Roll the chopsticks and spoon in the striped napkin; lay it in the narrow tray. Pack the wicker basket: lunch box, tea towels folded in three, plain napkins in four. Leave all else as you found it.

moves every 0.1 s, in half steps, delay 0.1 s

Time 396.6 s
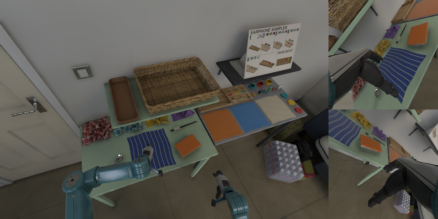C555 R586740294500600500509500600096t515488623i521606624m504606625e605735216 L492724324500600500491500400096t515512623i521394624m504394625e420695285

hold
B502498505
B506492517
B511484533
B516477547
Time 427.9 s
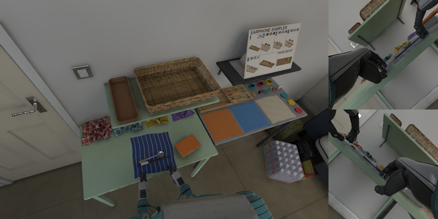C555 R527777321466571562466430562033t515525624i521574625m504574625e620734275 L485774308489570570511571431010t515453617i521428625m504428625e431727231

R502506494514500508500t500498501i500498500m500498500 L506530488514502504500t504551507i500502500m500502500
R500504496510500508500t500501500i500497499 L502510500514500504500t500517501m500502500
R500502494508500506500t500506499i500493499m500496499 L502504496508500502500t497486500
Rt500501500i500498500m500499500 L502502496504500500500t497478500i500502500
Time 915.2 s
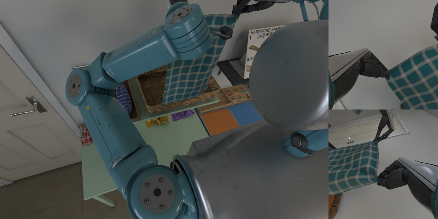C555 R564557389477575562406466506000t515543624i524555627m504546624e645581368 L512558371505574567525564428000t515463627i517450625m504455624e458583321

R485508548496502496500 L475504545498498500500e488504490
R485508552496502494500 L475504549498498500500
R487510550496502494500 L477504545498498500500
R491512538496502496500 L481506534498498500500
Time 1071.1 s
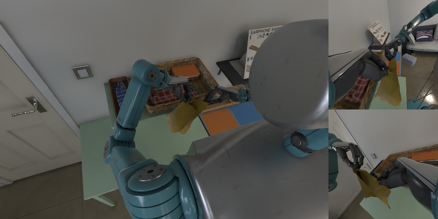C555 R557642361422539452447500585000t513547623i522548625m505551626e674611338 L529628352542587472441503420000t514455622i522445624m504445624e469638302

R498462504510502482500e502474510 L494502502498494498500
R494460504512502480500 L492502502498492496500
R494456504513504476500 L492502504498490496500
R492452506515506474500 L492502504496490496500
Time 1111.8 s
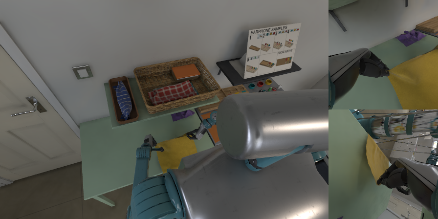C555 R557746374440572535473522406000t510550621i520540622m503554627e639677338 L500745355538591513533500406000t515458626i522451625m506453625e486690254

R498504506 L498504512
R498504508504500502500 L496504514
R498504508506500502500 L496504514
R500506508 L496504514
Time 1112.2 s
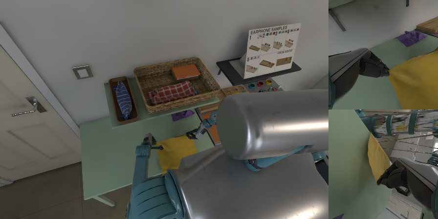C555 R557746376439570537472524407000t510550621i520540622m503554627e639677338 L499746358539591513533500406000t515458626i522451625m506453625e485690257

R500506506504500502500 L496504516
R498504508506500502500 L496504516
R498506508 L496506514
R498506506504500500500 L496504514
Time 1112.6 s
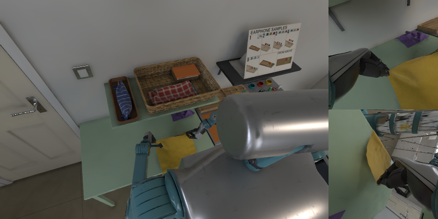C555 R557747378438568539472527408000t510550621i520540622m503554627e638677338 L498747361539591513533499406000t515458626i522451625m506453625e485690260

R498504506504500502500 L496504512
R500502504 L496504510
R500502504502500500500 L498502508
R500502502502500500500
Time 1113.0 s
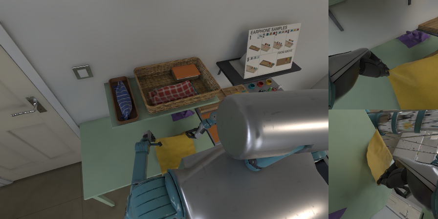C555 R557748379438567541471529409000t510550621i520540622m503554627e638678338 L498748364539591513533500405000t515458626i522451625m506453625e485690263

L500500502
R500500500
hold
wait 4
R502500496498500500500 L502500494502500502500
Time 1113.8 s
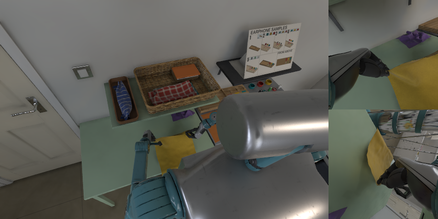C555 R557748379438566541471530409000t510550621i520540622m503554627e637678338 L498748364539591513533500406000t515458626i522451625m506453625e485690264

R506500492 L506500488504500502500
R508498488496500498500 L510500482506500502500
R510498486494500498500 L512500480506500502500
R512498484492500498500 L511500476506500502500
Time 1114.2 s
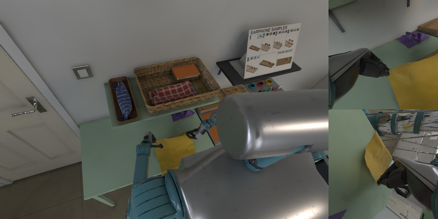C555 R558748377438568540471528408000t510550621i520540622m503554627e639678337 L499748361538591516533503406000t515458626i522451625m506453625e486690260

R514498484492500496500 L513500474508500502500
R512498482494500496500 L513500474508500504500
R512498480494500498500 L515500474508500504500
R512500480 L513502474508500502500
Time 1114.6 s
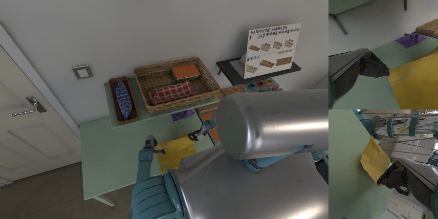C555 R560748373440571536472523407000t510550621i520540622m503554627e641677337 L502748356536591521533509406000t515458626i522451625m506453625e488690253

R512500482496500500500 L513502474510500502500
R510500482i499491495 L511502474510500504500
R508502482 L511502476510500504500
R510506484 L511504478510500504500
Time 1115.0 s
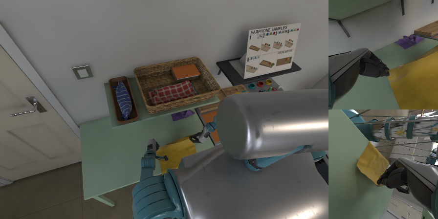C555 R562748369440572534472521406000t510550621i520540622m503554627e644677335 L504748351534590527532516407000t515458626i522451625m506453625e491689246

R510508484 L511508478512500504500
R508508482 L509510476512500504500
R508510482 L509510476512500504500
R510512482 L509510478514500506500
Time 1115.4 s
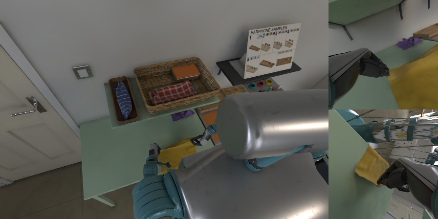C555 R564749365440572535472521406000t510550621i520540622m503554627e646677332 L506750346531588535532525408000t515458626i522451625m506453625e494688240

R510512482 L509512478514500506500
R508512482 L509514476514500504500
R508512480 L509512478514500504500
R508514480 L509514476512500504500
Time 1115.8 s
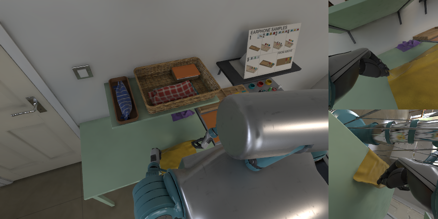C555 R566752361440572535472521406000t510550621i520540622m503554627e648677330 L508752341528585544531535412000t515458626i522451625m506453625e497687236

R510514480502500500500 L509514478512500504500
R510514480 L509516478514500504500
R507514478504500500500 L507516476514502502500
R507516478504500502500 L507518476514502500500
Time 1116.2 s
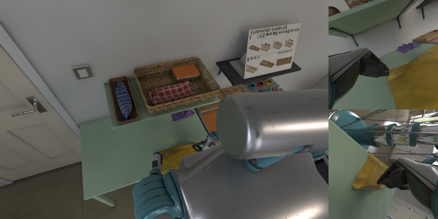C555 R568755357440571535472522407000t510550621i520540622m503554627e650678327 L510755337526581552530545416000t515458626i522451625m506453625e499686234

R507518478504500502500 L507518478514502500500
R510518480504500502500 L508518480514502502500
R509518478504500502500 L508518480514502502500
R508518480504500502500 L507520478512502500500
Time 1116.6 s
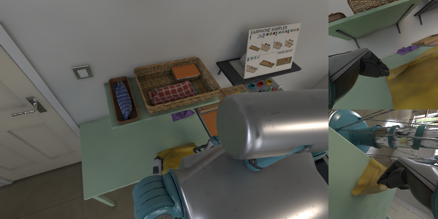C555 R570759352439569538472525407000t510550621i520540622m503554627e651678323 L512759332526576560528553420000t515458626i522451625m506453625e498686234

R508518480504498500500 L505520478512504500500
R508516480504500500500 L506518480514504500500
R507518478 L507518478514502500500
R507518478504500502500 L507520476512502500500
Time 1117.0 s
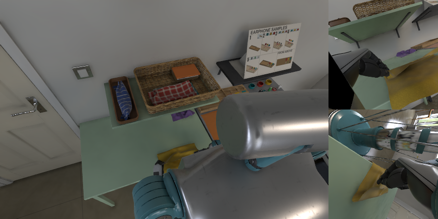C555 R571762348438568539472527408000t510550621i520540622m503554627e652679320 L513762328528569566526561425000t515458626i522451625m506453625e498687237

R507518478 L507522478512504500500
R508518480 L508520482514504500500
R508516482502500500500 L506518482512504502500
R506514486 L504514484508504502500
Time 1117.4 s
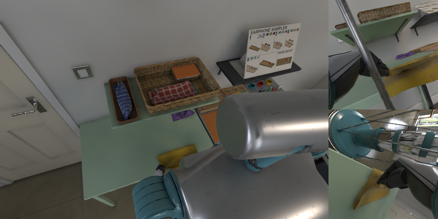C555 R573766344438567541471529409000t510550621i520540622m503554627e652680316 L515766324530562572525568431000t515458626i522452625m506453625e499690245

R504508490 L504510488506502500500
R502504494
hold
hold
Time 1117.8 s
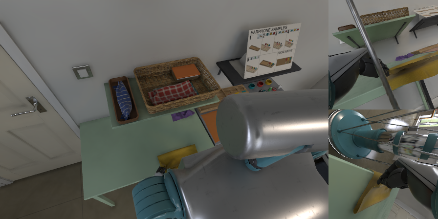C555 R573768342438567541471530409000t510550621i520540622m503554627e652680315 L515768322530560574524571433000t515458626i522452625m506453625e500691251

hold
R500502500496504502500 L500502498498500498500
R500504498490506502500 L502506496494500498500
R502508496484510502500 L502508494492500498500
R502508498482512504500 L500508494490500496500
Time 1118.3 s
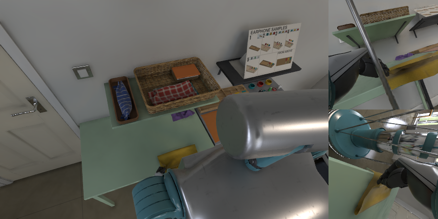C555 R573768342438568540469526408000t510550621i520540622m503554627e652680315 L515768321531561573524569432000t515458626i522452625m506453625e500691250

R502510498482512504500 L500510496490500496500
R502508498482512504500 L502510494490500496500
R502506498484510502500 L502508496
R502506498488508502500 L500504496496500498500
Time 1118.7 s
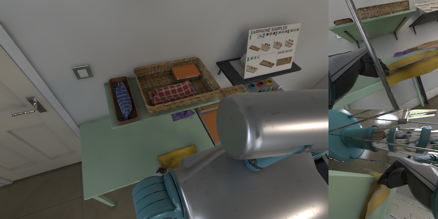C555 R574770341439571536460513409000t510550621i520540622m503554627e649682314 L516771320532565568526563427000t515458626i522452625m506453625e499690247

L500502500
hold
L500502500498500500500t503472488i497517492
Lt503469487i497519491
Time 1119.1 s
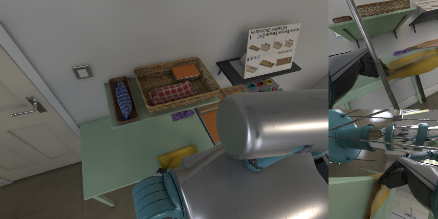C555 R574771341440572535457507410000t510550621i520540622m503554627e648682314 L516771320533566567526562426000t515458626i522452625m506453625e499690247

hold
L500502498
hold
R498500500496502500500 L498502496
R498500498492506500500 L498502494
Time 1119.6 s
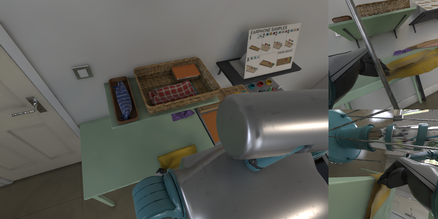C555 R574771341440572535457507410000t510550621i520540622m503554627e648682314 L516771320533567567526562426000t515458626i521452625m506453625e499690246

R496500496490508502500 L498502492498498502500
R496498496490508502500 L496502490498498504500
R496498496492508502500 L496502490498498504500
R496500498492506502500 Lt503470487
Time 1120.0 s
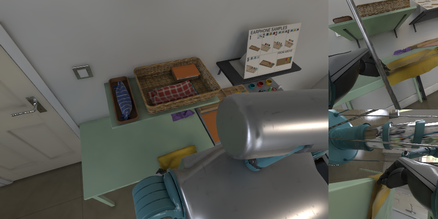C555 R573771340441573533453501412000t510550621i520540622m503554627e647683313 L515771318531567567526561426000t515458626i521451625m506453625e499690245

Rt507511495i500497498m501491495 L498500498t502478491i498512494m498506496
R502500504t506500500i501505502m501495497 L498498502t501488496i499506498m498502498
Rt505487503i501516504m500505500 L498498504t501503499i500495500m499492501
R502500504t505489503i500514504m501499498 L498498504t502499499i501500500m500496501
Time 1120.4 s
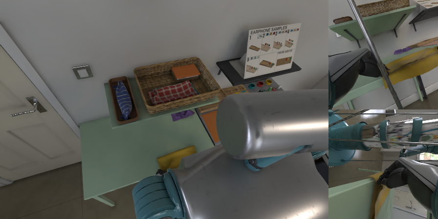C555 R573771340441574532451498413000t511551621i521540621m503554627e647683313 L515771318530568567526561425000t514458625i520450625m504453625e499689243

R502500504t506481504i501520504m501504499 L498496502t501503498i501491501m500491500
R502500504t508481505i500520505m501499498 L498498502t502499498i501495499m500498499
R502500504t509476504i500524503m500504499 L498498504t502505498i501489498m500494500
R502500504t504490501i500510501m500502499 L500496504t500502500i500495499m500499501
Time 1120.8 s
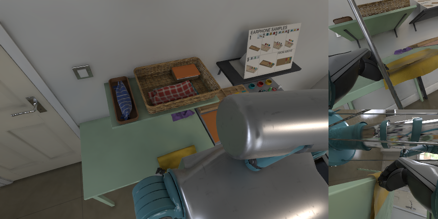C555 R573771340441574532451498413004t514538624i521556625m504558626e647683314 L515771318530568566526561425000t515461624i521446627m504445625e499689243

R502500504t499497500i500502500m500506500 L500496504t500507501i500493500m500494500
R502500504m500505500 L498498502t499505501m500495500
R502500504i500499500m500505501 L498498504t500508501i500495500m500492500
R502500504t499500499m500503500 L498498504
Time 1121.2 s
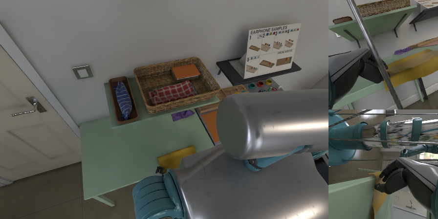C555 R574771341441574532451498413021t516528625i521566626m504563625e647683314 L514770319530568567526561425012t515466624i521439625m504440625e499689243

L500498502
Lt500501500
Rt499500500
hold
